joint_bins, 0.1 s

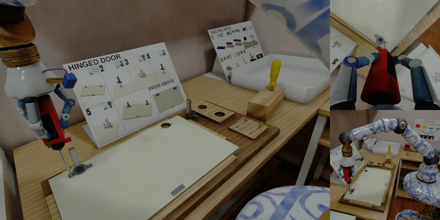R joints -12 45 20 66 -15 71 -65, 596 227 191, 2 1 -100, -11 99 0, 41, tips 0 -25 145, 14 17 144, -36 12 146. Torso joints 515. Base. Camera 136 256 416, 70 -54 -48, -65 -76 -9

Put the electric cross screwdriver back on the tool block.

128 129 128 127 128 128 128 47 127 128 128 128 127 129 128 128 128 128 128 128 128
